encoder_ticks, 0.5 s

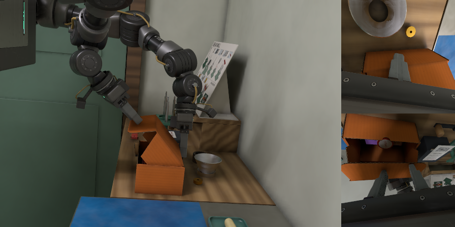R joints 101 1 -118 124 -67 -50 4, 492 -6 1012, 63 28 -72, -45 89 -5, 48. L joints 87 0 -120 52 -47 23 -34, 648 23 905, 3 -31 -95, -9 -95 30, 0. Torso joints 814. Base. Camera 589 -963 1259, 1 97 -23, 100 1 9
3193,2059,703,3463,1291,1482,2095,48,3037,2052,687,2635,1514,2311,1665,0,814,0,0,2048

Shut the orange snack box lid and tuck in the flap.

3112,2104,696,3364,1414,1504,1901,48,3036,2051,686,2633,1515,2313,1664,0,815,0,0,2048
